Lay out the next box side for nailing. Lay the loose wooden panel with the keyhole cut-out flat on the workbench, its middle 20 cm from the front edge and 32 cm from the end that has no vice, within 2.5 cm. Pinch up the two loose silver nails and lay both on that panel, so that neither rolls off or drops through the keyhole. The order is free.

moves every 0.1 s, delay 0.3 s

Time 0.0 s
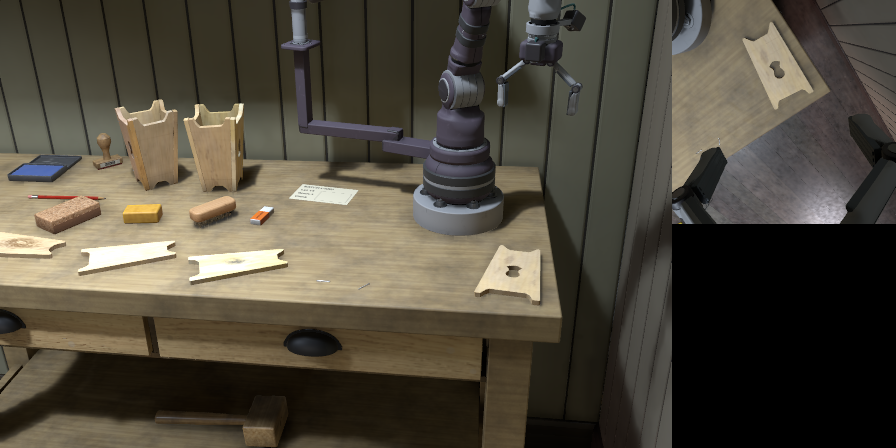C527 R570592521500600500585500448092e556555566

hold
R500510501500499500500
R499526504500497500500
R499545507500495500500
R499561509500494500500
R498571511500493500500
R498575512500493500500
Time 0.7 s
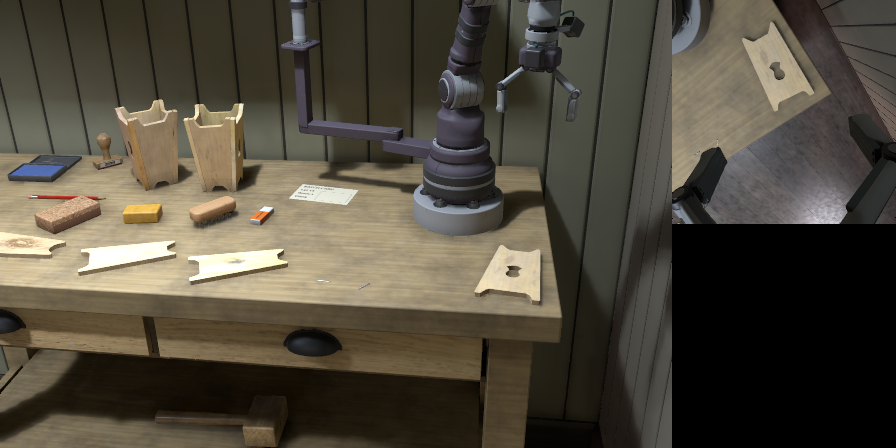C527 R570596522500600500586500449092e556554567

R498577513500492500500
R498577513500492500500
R498577512500492500500
R498575511500493500500
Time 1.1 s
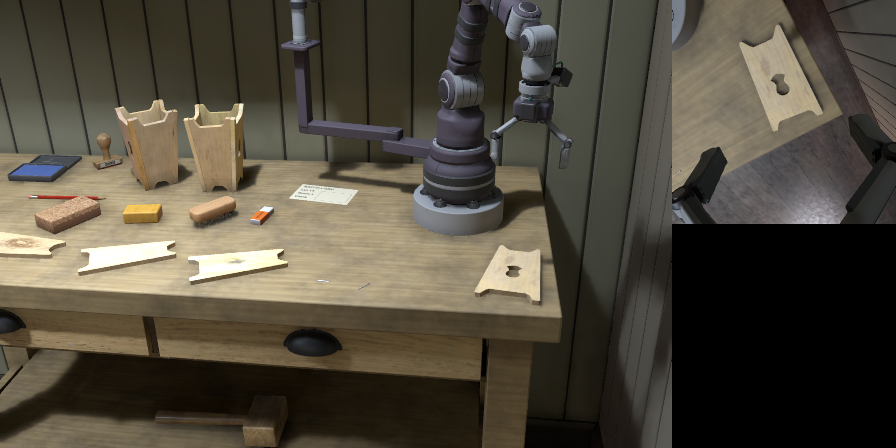C527 R569617525500600500589500455092e555554568

R498568509499494500500
R498558508499496499500
R499541505499497499500
R500524503
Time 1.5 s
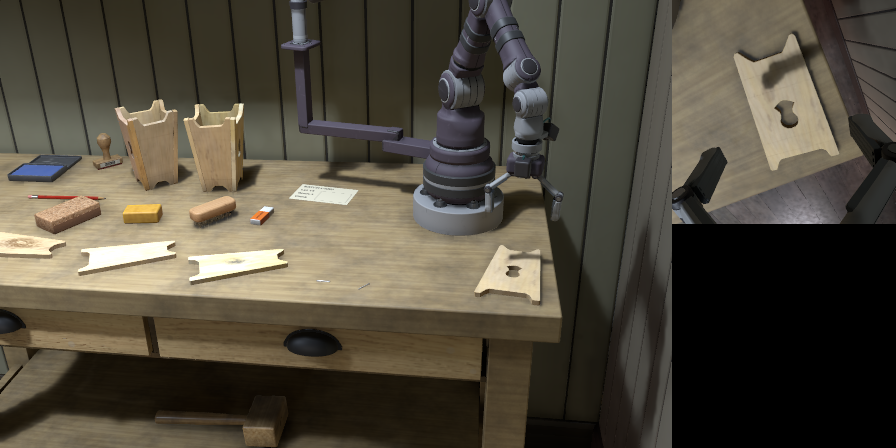C527 R569641528500600501593501463092e558557560

hold
hold
R500501500
hold
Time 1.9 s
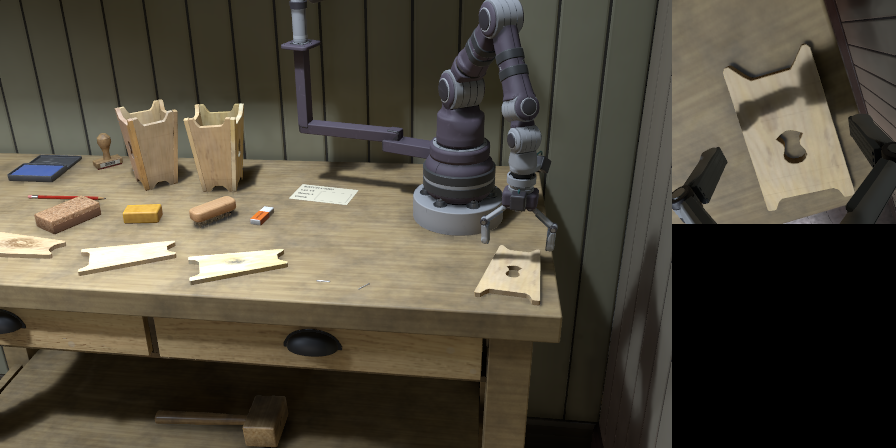C527 R568654530500600500594500466092e561564551

hold
R500505500
R500512500
R500518500
R500520500
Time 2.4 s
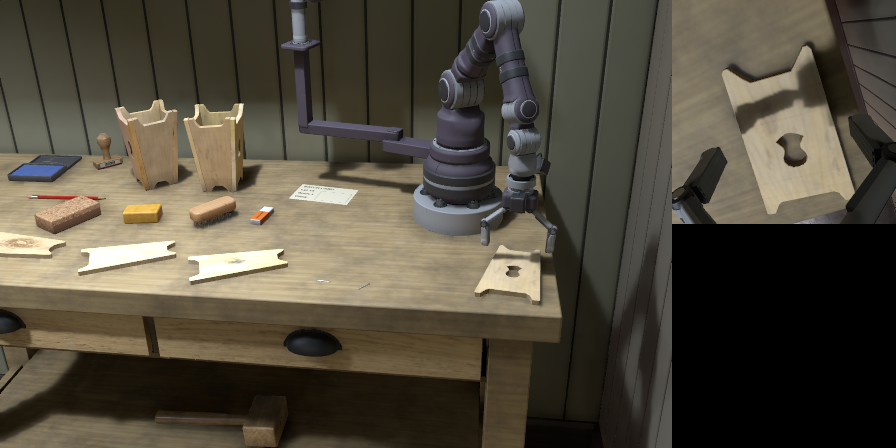C527 R568654530500600500594499466092e561564550

R500517500
R500512499
R500507499
hold
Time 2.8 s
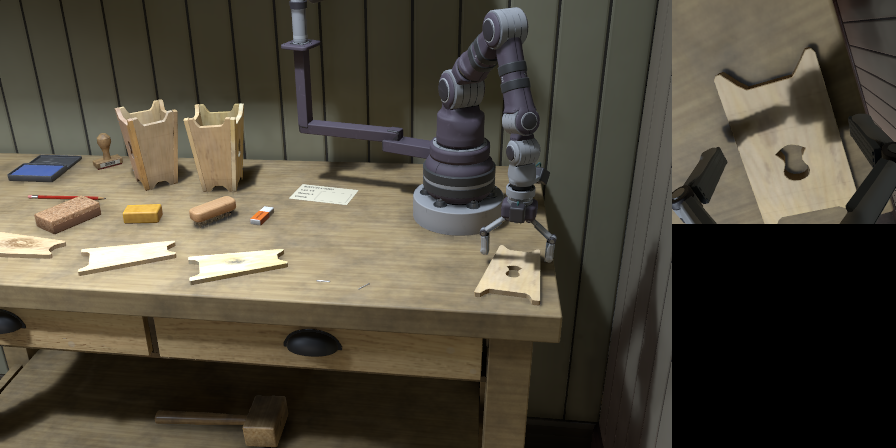C527 R568659530500600500594500466092e562567548

hold
R500500500500500500474
hold
hold
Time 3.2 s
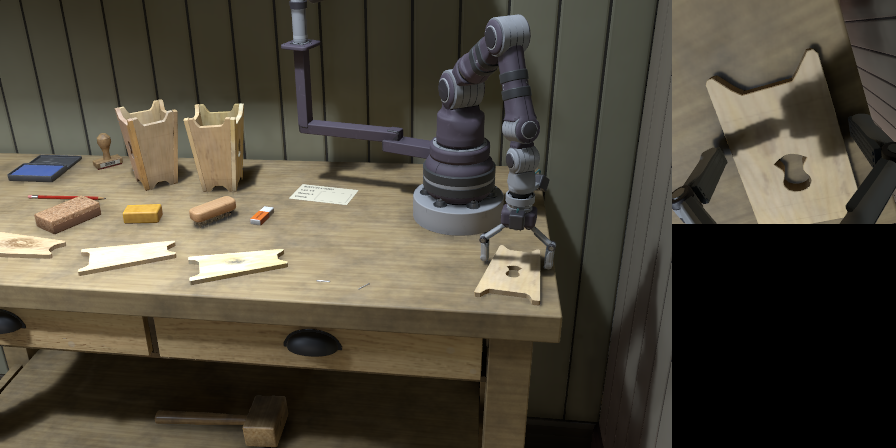C527 R568661530500600500594500466092e563569546

hold
hold
hold
hold
R500499500
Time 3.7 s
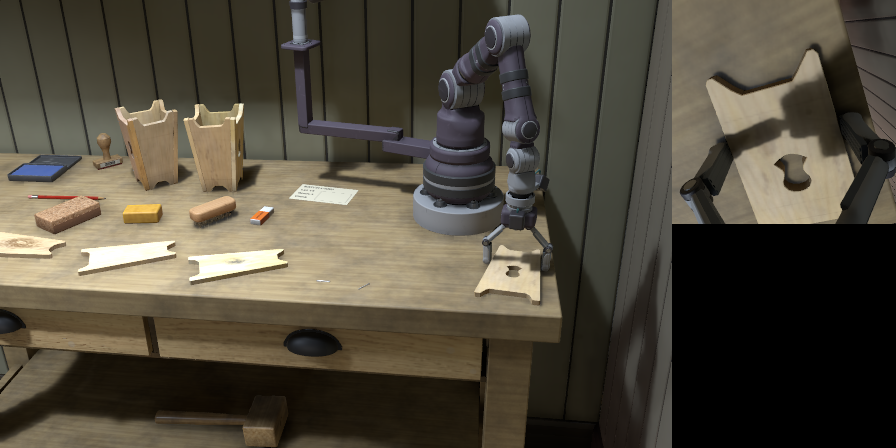C527 R568661530500600500594500466081e563569546

R500496500
R500489500
R500482500
R500481500
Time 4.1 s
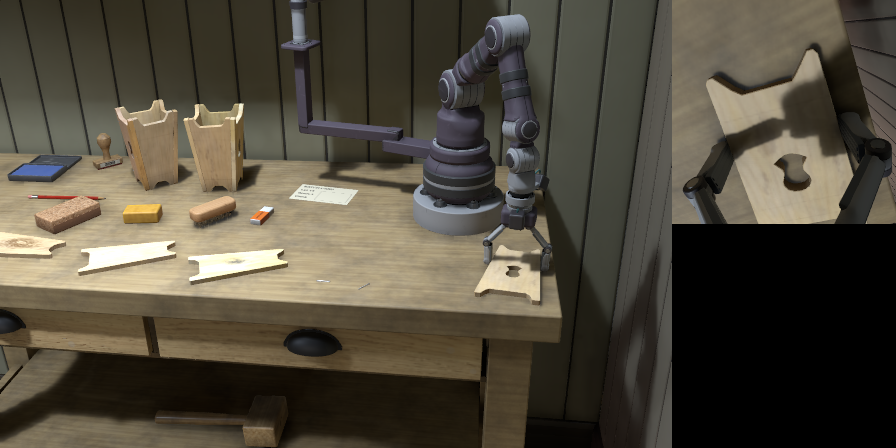C527 R568661530500600500594499466080e563569546

R500486500
hold
hold
hold
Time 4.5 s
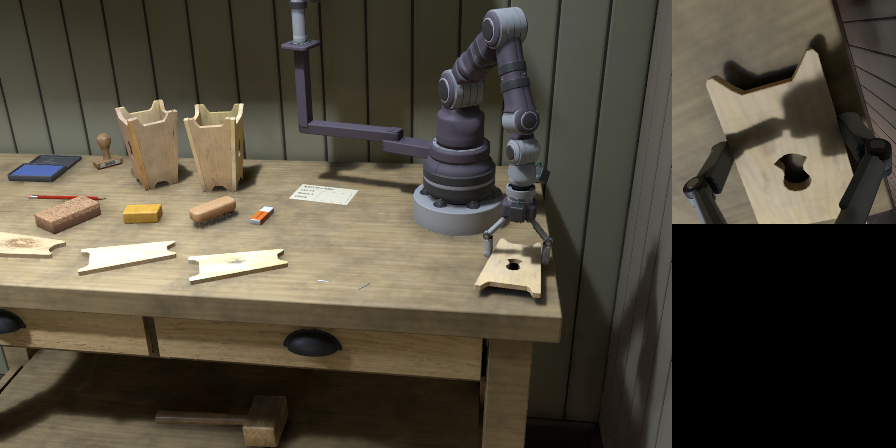C527 R568657530500600500594499466080e562566548

hold
R486498503500502500500
R470496507500505500500
R452494512500508500500
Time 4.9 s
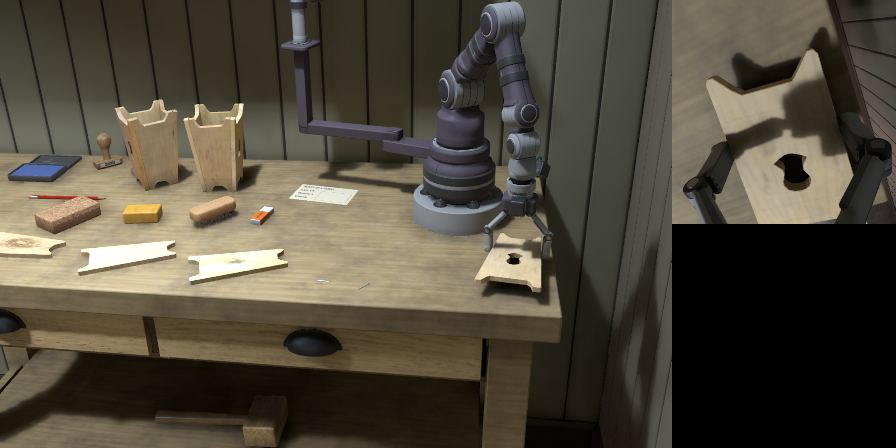C527 R568655530500600500594500466080e561565549

R441494517500510501500
R435495523500512501500
R433497528500512501500
R433499533500512500500
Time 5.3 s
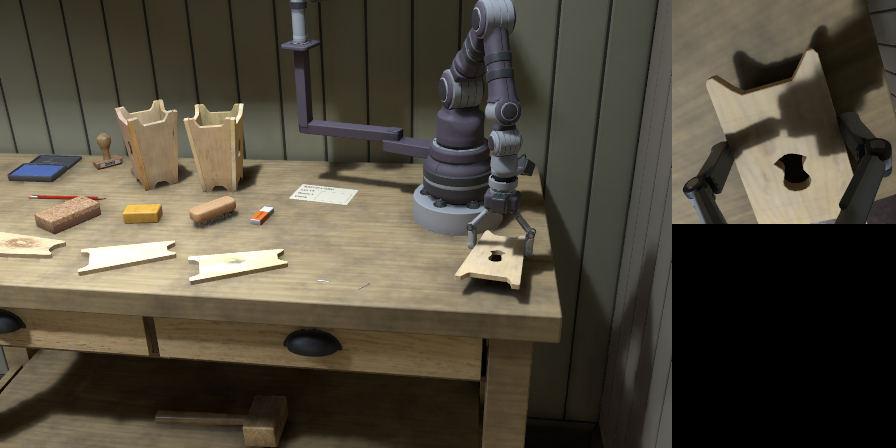C527 R559654531501600500592499461080e558564550

R435500538500512501500
R438500543501512501500
R441501546501512501500e468503508
R446504547501511500500
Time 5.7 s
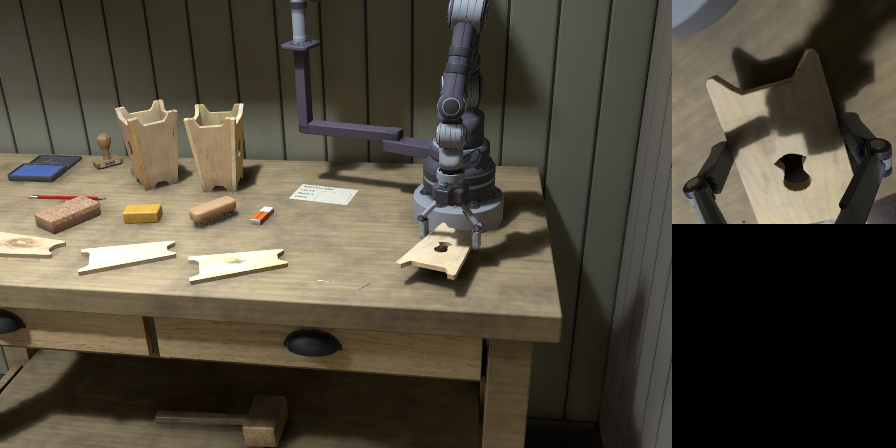C527 R539653539501600499587499450080e548561553

R452509545500510500500
R465517534500507501500
R478522523
R489521512
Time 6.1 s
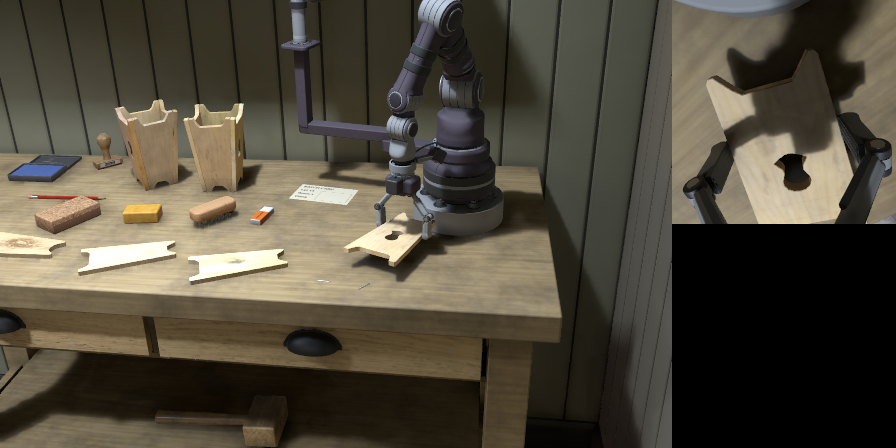C527 R521654552501600500580499440080e538562555

R495515505500501500512
R499509501500501500500
R499504500
hold
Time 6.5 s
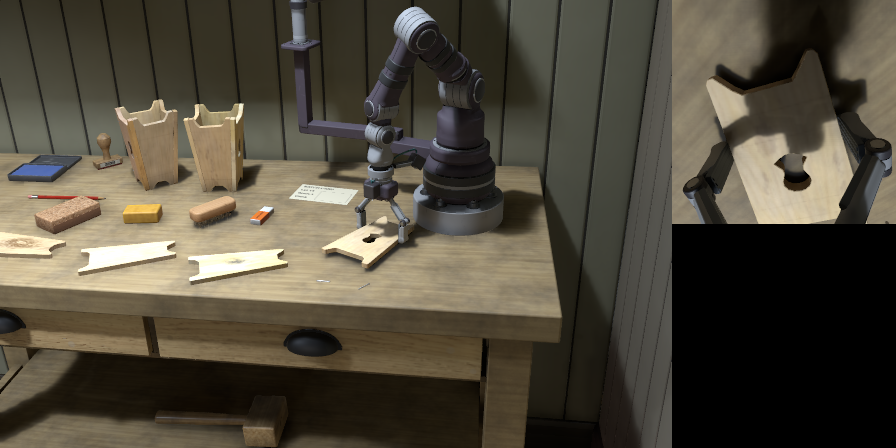C527 R513660559500600500577500436080e528568554

hold
hold
hold
hold
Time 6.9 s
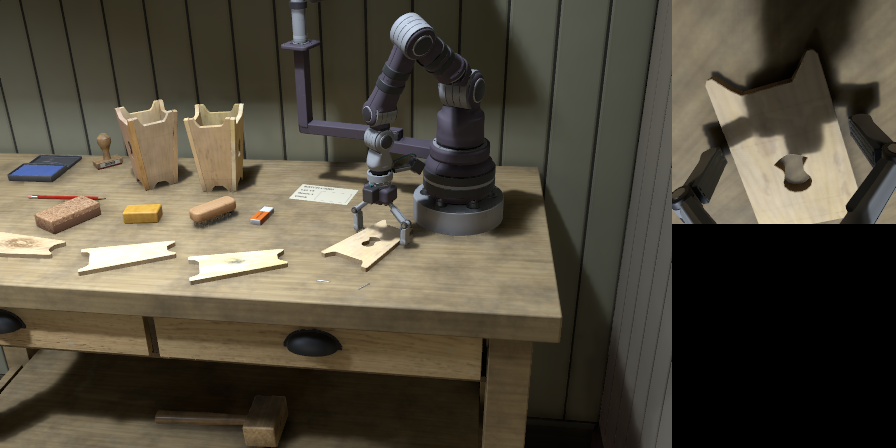C527 R513662559500600500577500436092e527570553

R500489498498500502500
R499480494496501504460
R496475481491503508460
R493478468488505511460
R490485455485506514460
R488491448484506515460
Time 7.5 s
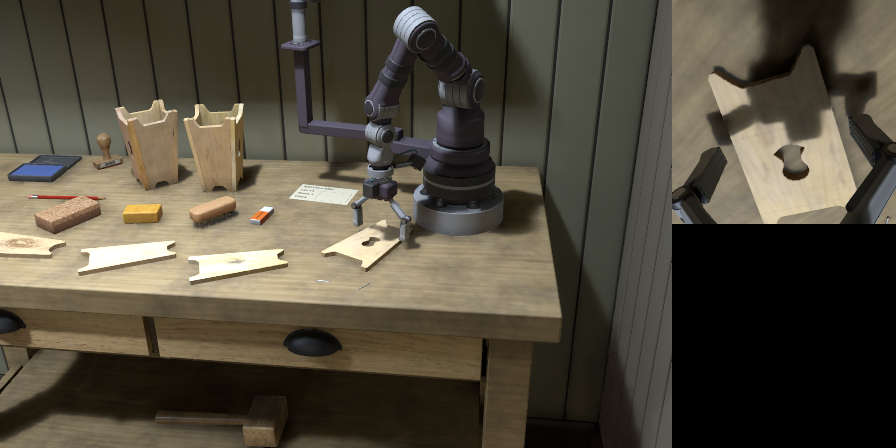C527 R513658558498600498576500435091e528567554

R487495444484506516460
R487496443484506516460
R487497443484506516460
R488497446485505515464
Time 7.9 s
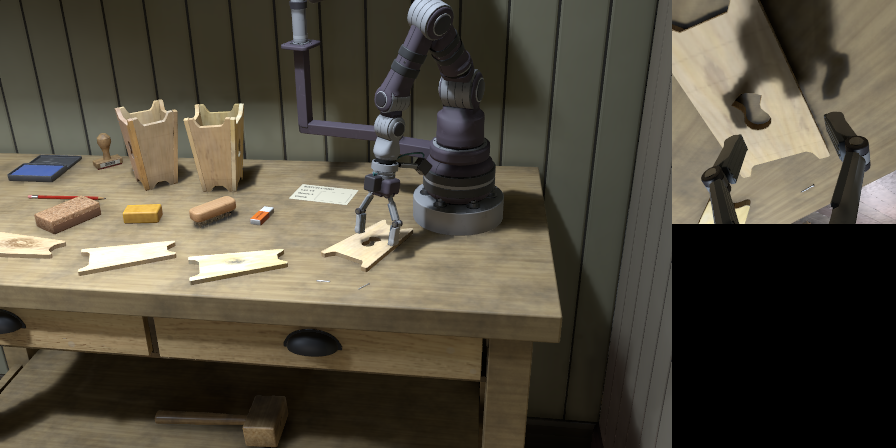C527 R510654546483597483572501431059e534563555

R490497452487504513500
R493498461489503511500
R496499474
R498500486496502504500
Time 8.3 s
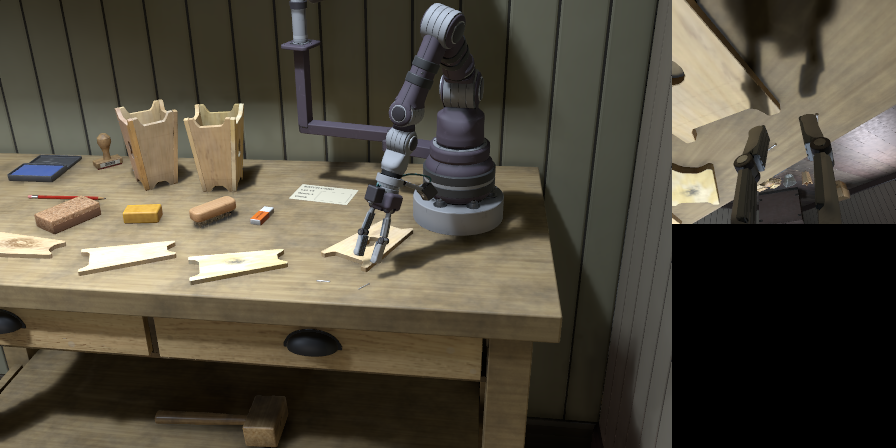C527 R506653529467589470568500427022e538566550

R499500494
hold
hold
hold
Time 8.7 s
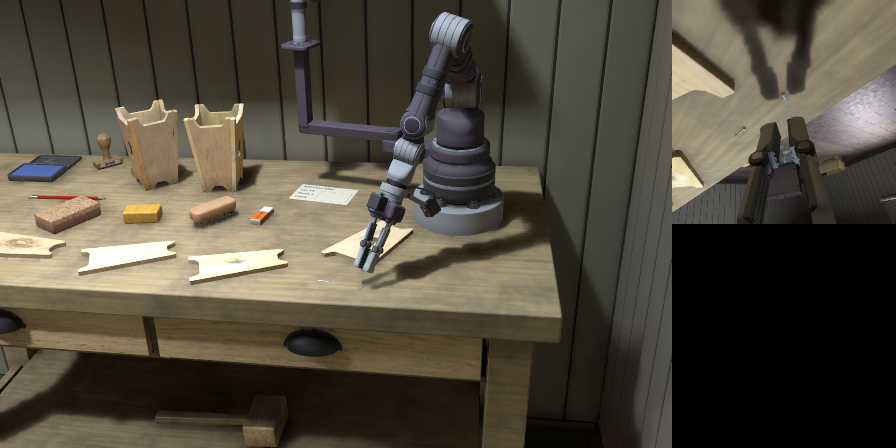C527 R505652521460584464566500425009e541568546

R501508500495501506500
R502516499491501513500
R502521499486502518500
R502519498485501519500
R503513497488499514500
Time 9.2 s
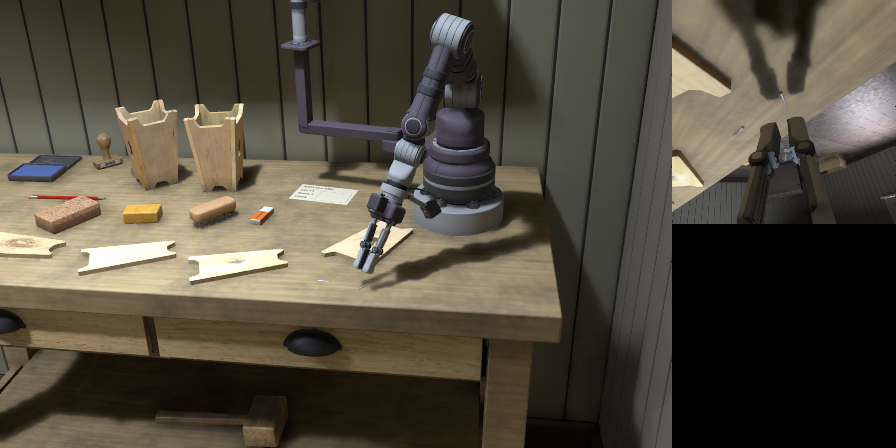C527 R505653520458583464565500424009e541569545

R504508497
hold
R501502500499500500492
R501502500
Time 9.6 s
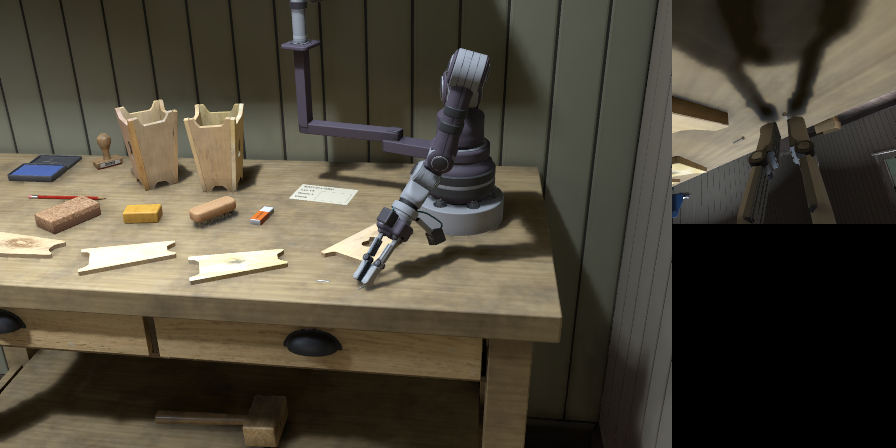C527 R505659520443568454564501423009e548582536

hold
hold
hold
hold
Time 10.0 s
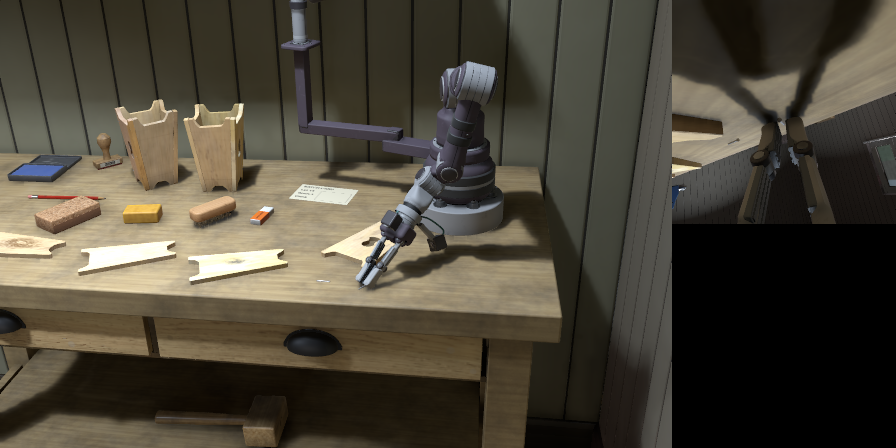C527 R506659519442565451565500424004e549585535

hold
R500499500
R500495501
R500487501
R499481501500500500500
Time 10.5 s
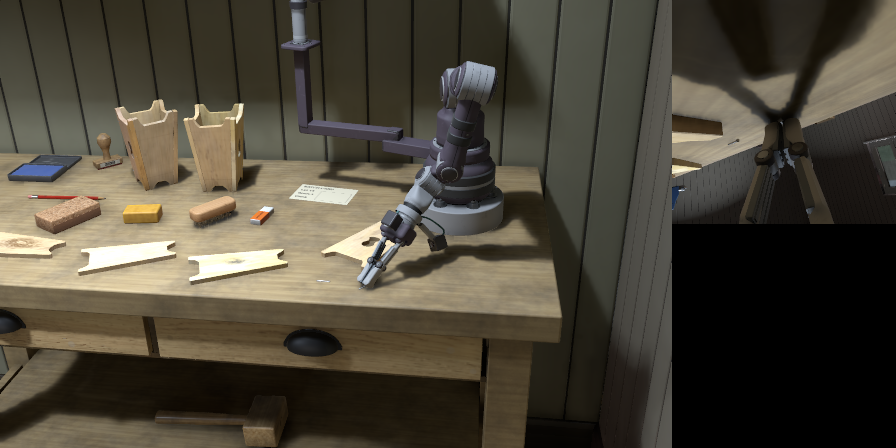C527 R506659519442565451565500424001e549585535

R499483500
R499489500
hold
R500498500
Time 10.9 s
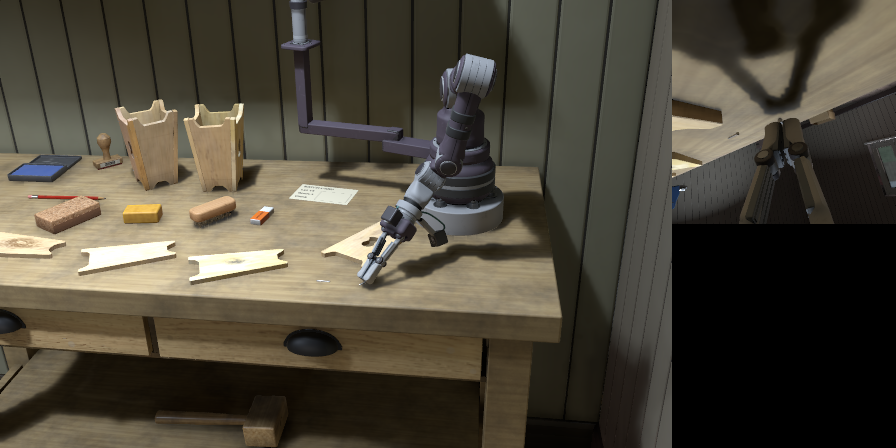C527 R506656520443566451565500424001e549581537

hold
hold
R502500508500506500500
R503499517500512500500e517505497
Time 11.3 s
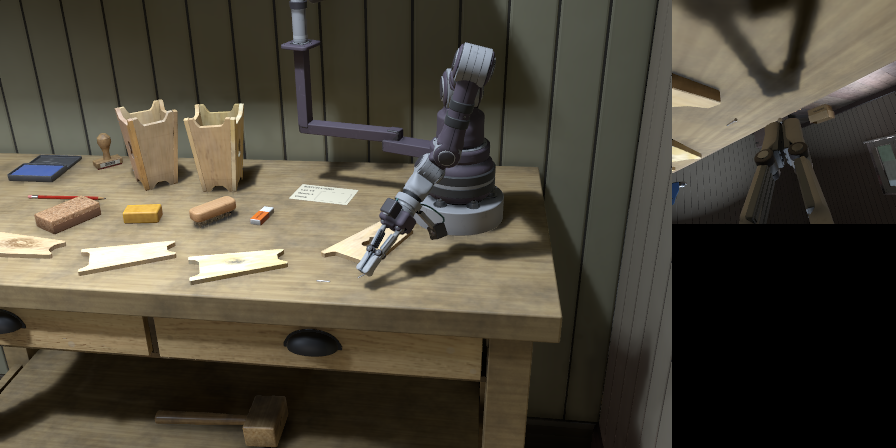C527 R506653520443566451565500424001e549578538

R504499527500519500500
R504498533500523500500
R505497536500525501500
R505497537500526501500
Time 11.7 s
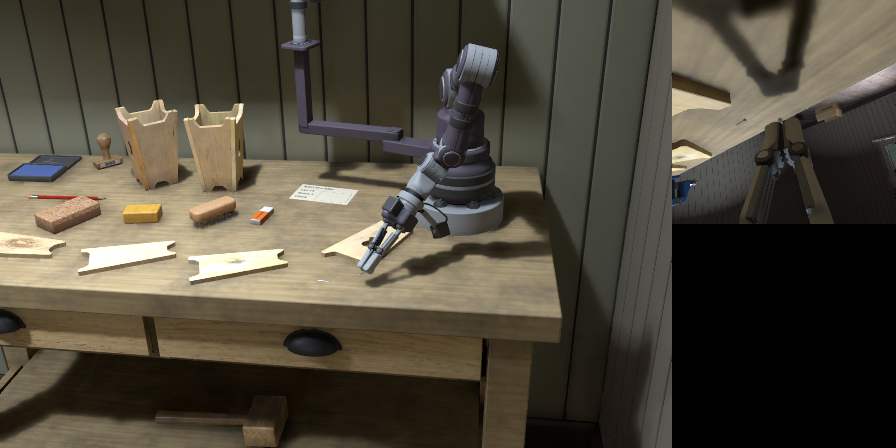C527 R507653522440566455560500420001e550579538

R505498537500526501500
R505500535500525501500
R505506530500521500500
R504511524500517500500
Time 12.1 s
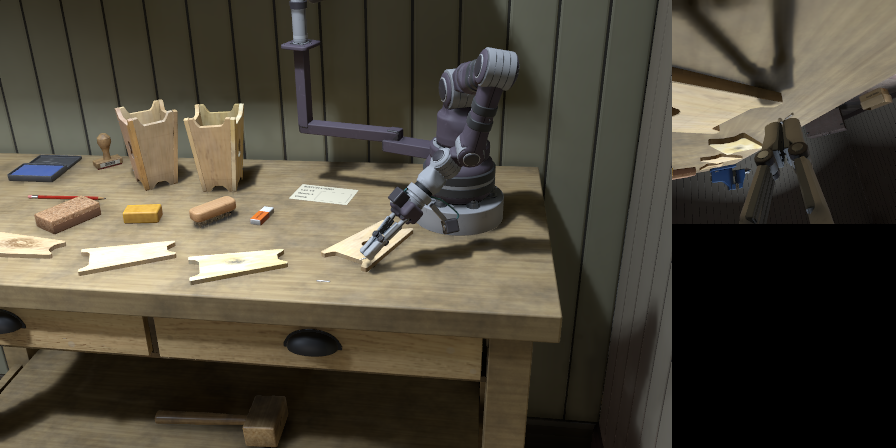C527 R508653533430566472537500407001e558580538

R502512515
R501510508500506500510
R500506503500502500503
R500503501500501500500
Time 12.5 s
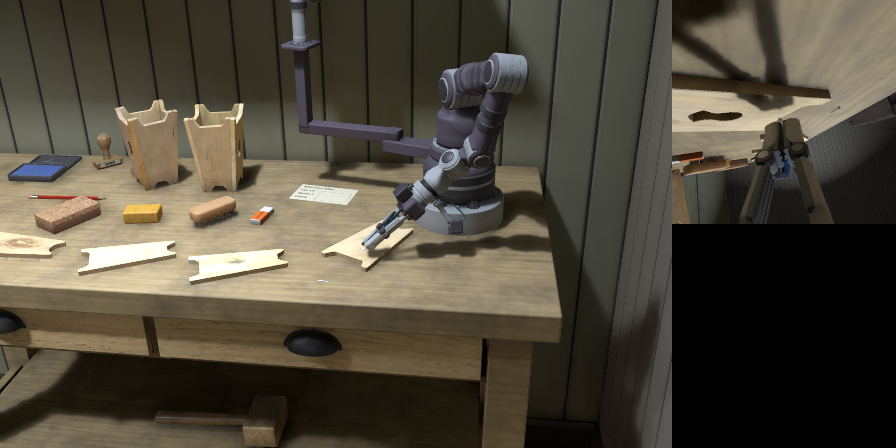C527 R509654542425566488516500401001e561582537

hold
hold
hold
hold
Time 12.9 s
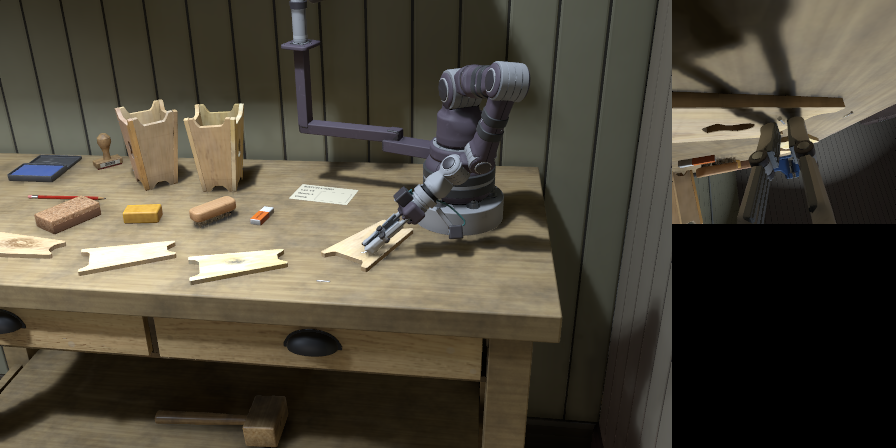C527 R509656543425565490513500401008e562585536

hold
R496493496500503500500
R490488489500508500500
R478487477500513500500
R467490465500517500500
R459494458500519500500
R458496457500519500500
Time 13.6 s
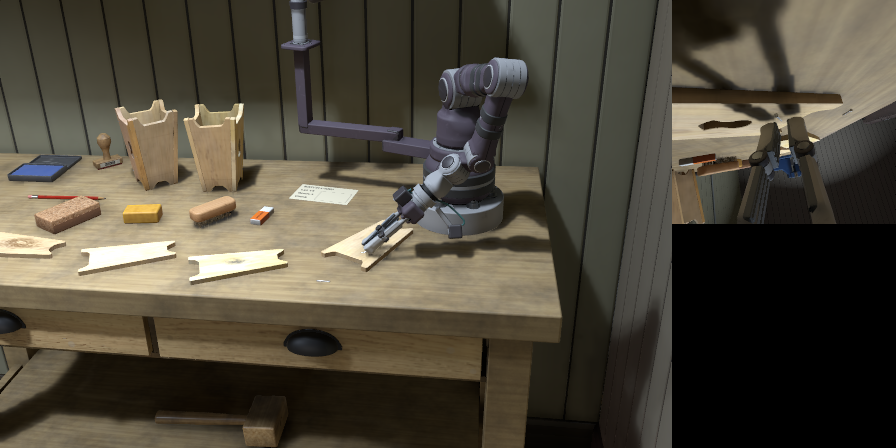C527 R508655543425565492510500401008e560583537

R462498461500516500500
R469499468500513500500
R480500478
R489500488
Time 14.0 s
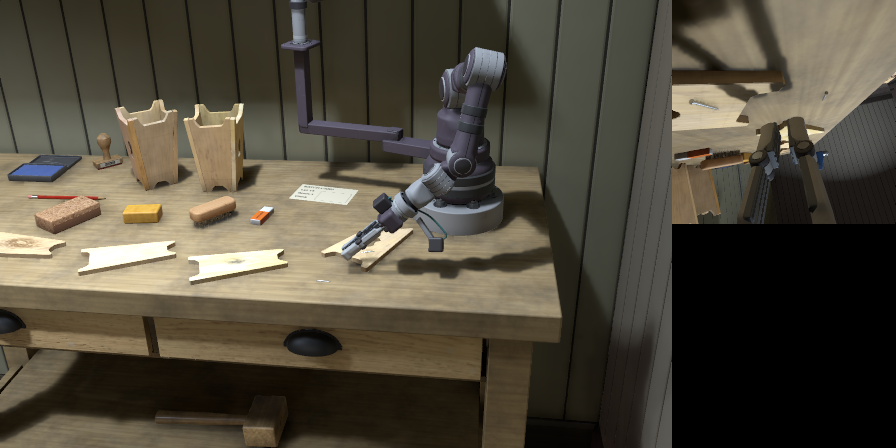C527 R498653531425565507491500400008e552581537

hold
hold
hold
hold
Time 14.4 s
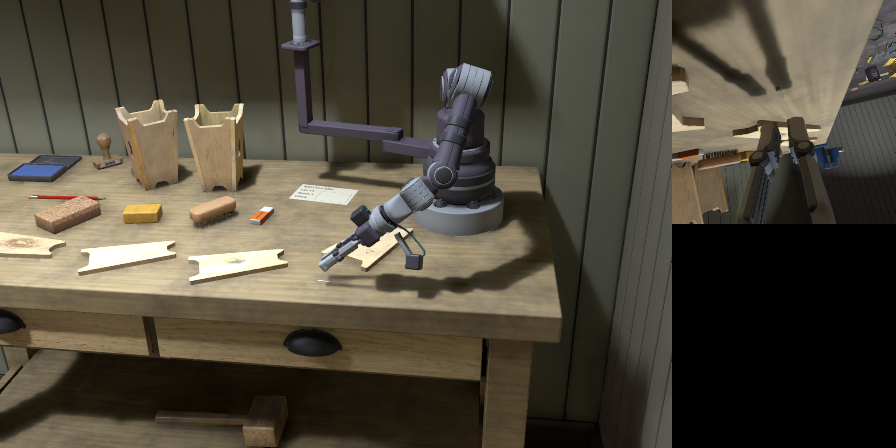C527 R490653523426565516480500402008e547586535

R500508500
R500515501
R501519501
R501518500
R501513500
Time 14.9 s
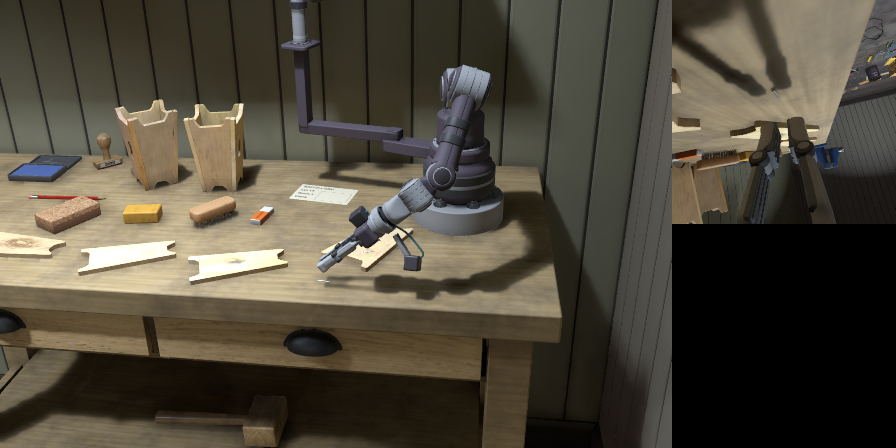C527 R490653523426565515480500402008e547586535

R500508500
hold
R500502500
R500502500500501499495
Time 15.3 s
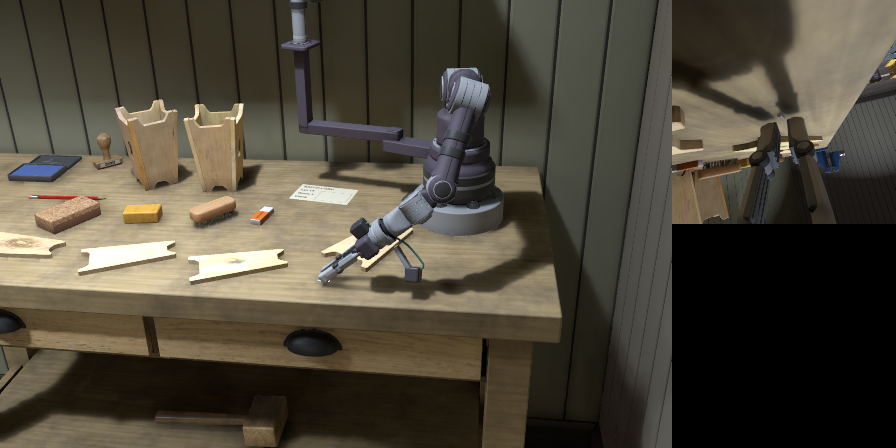C527 R490658523426565515480500402008e547591534

hold
hold
hold
hold
hold
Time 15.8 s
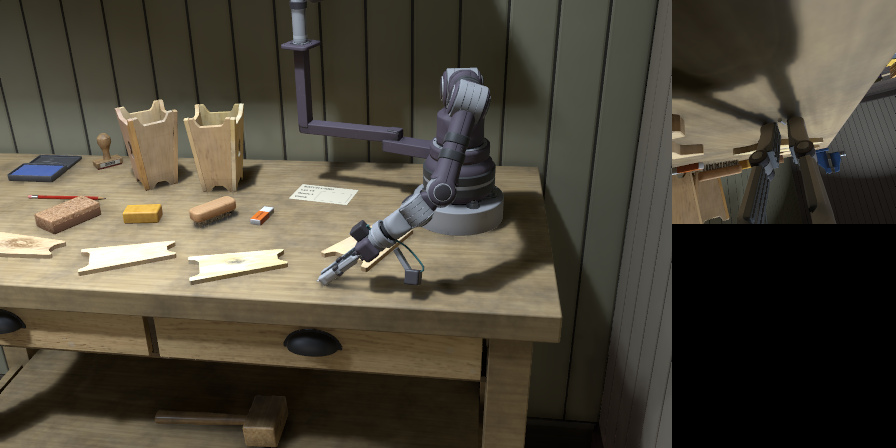C527 R490659523426565516479500402008e547591534

hold
R500499501
R500495501
R500487501
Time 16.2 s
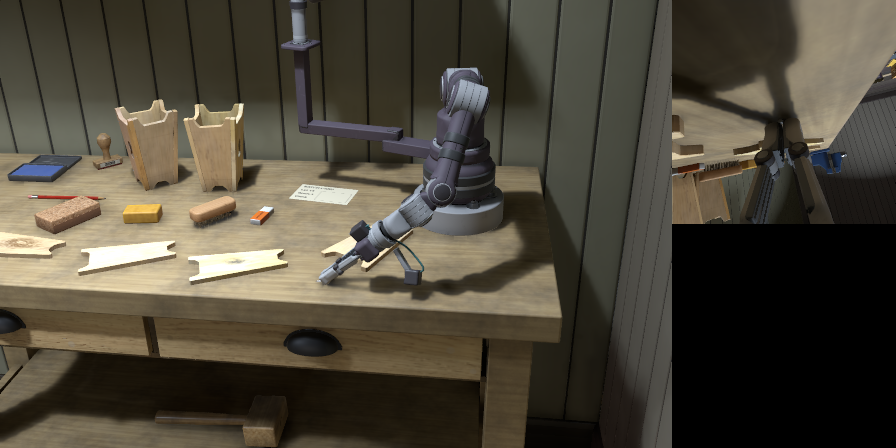C527 R490659523426565516479500402001e546592534

R499480500
R500482500
hold
hold
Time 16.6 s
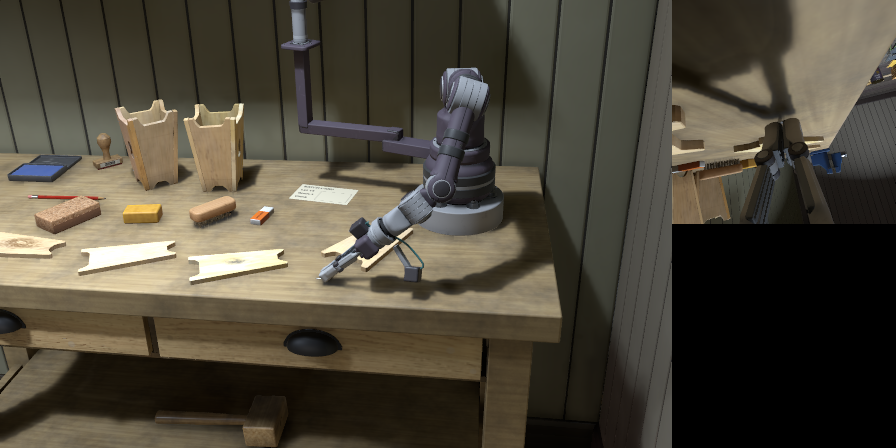C527 R490657523426566516479500402001e546590534

hold
hold
hold
R508499515500505500500
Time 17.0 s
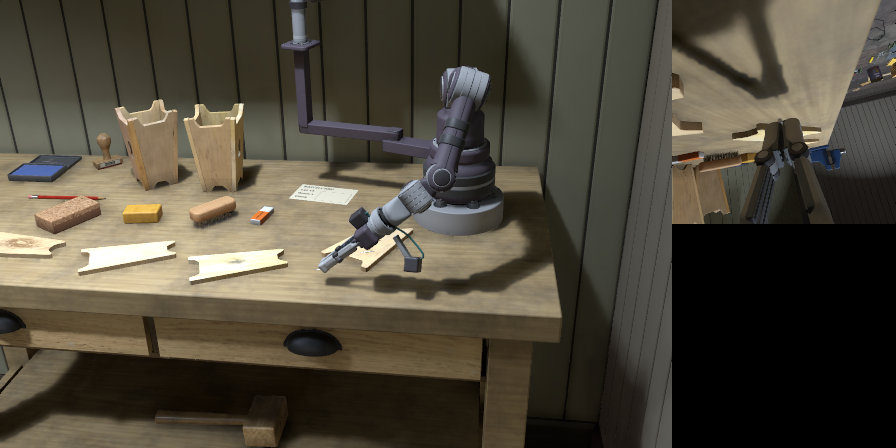C527 R490653523426566516479500402001e547587535

R518498532500511500500
R527498549500517500500
R532499557500520500500
R529504554500518501500
R524510544500515500500
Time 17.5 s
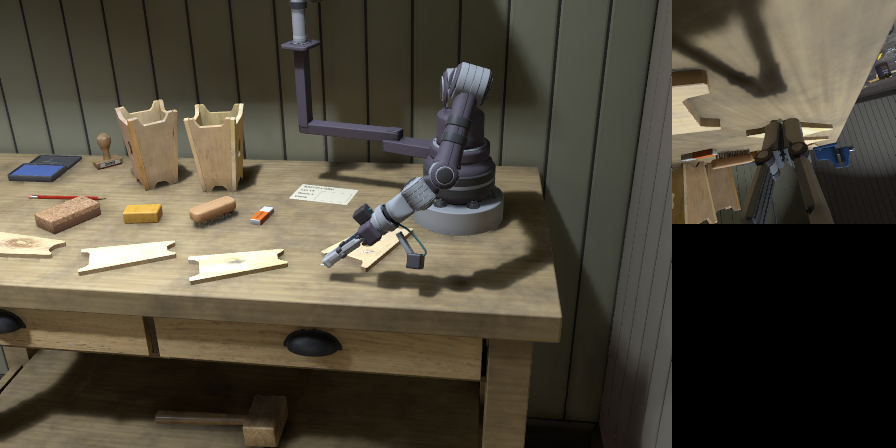C527 R493653528427566520473500404001e547585535

R515512528501510500500
R509510515500506500510
R504506506500503500503
R501503502500501500500
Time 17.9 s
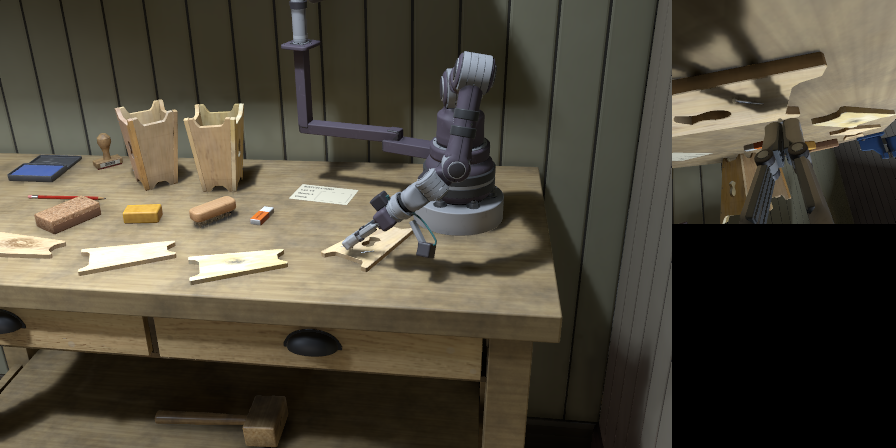C527 R501654543432566532457499410001e549581537

hold
hold
R500500500
hold
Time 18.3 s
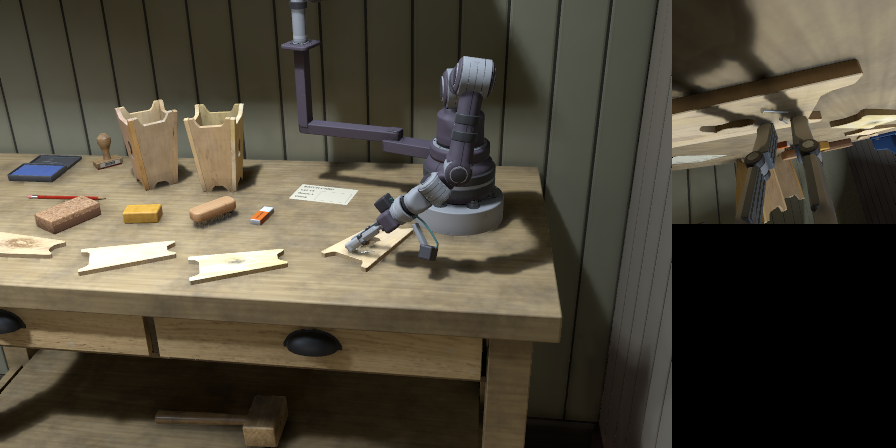C527 R502656546433565535453500412012e549583536

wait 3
R500489500499500498500
R500477500498500496540
R500464500496500492540
R500458500494500489540
R500460500494500489540
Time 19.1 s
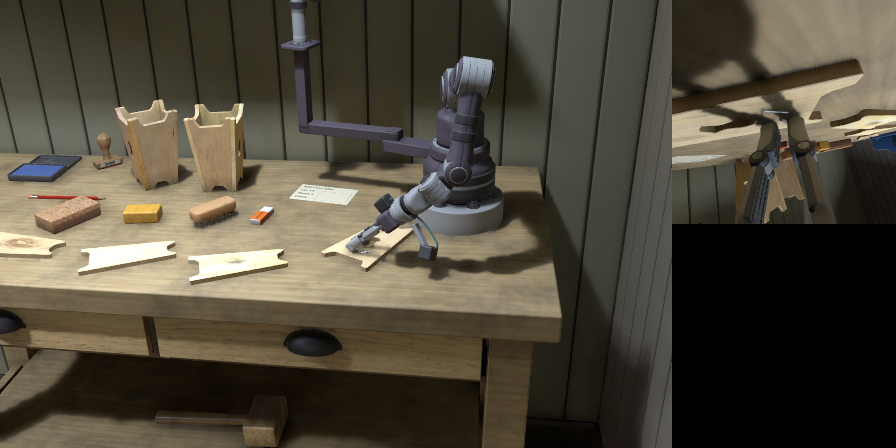C527 R502656546433566535453500412008e549582536

R501467501495500491539
R501478501497500494500
hold
hold
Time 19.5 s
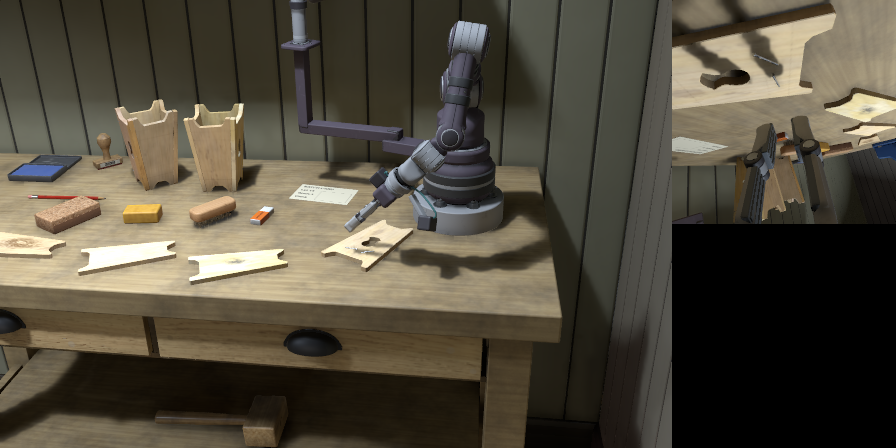C527 R502645546440574531453500412018e547569544

hold
hold
hold
hold
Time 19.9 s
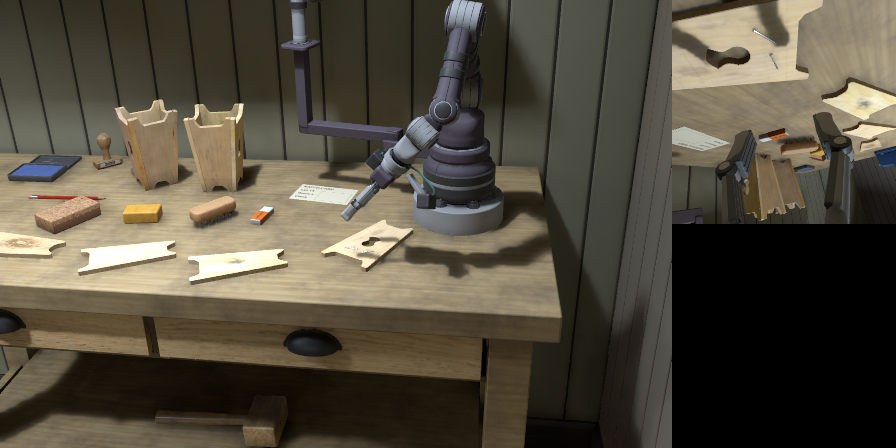C527 R502639546444577529454500411050e547564550

hold
hold
hold
hold
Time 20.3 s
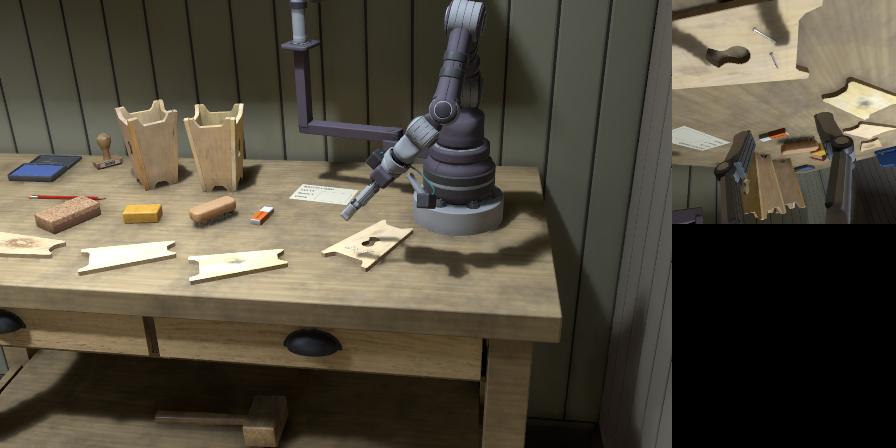C527 R502639546444577529453500411050e547564550

hold
hold
hold
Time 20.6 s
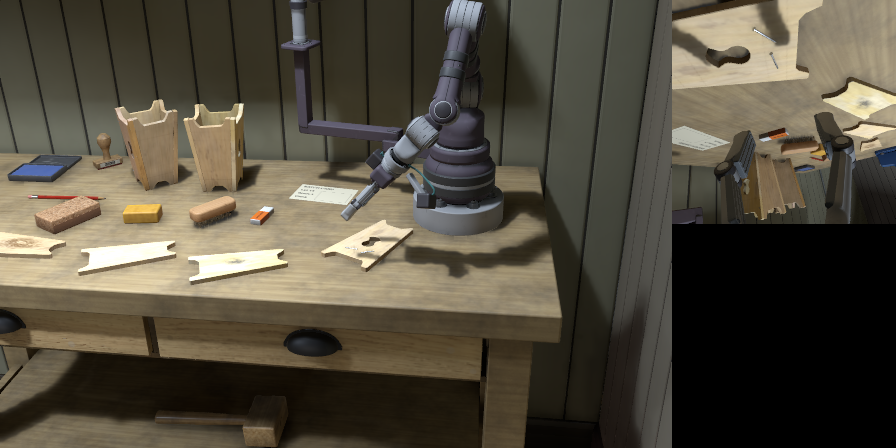C527 R502639546444577529453500412050e547564550

hold
hold
hold
hold
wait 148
done
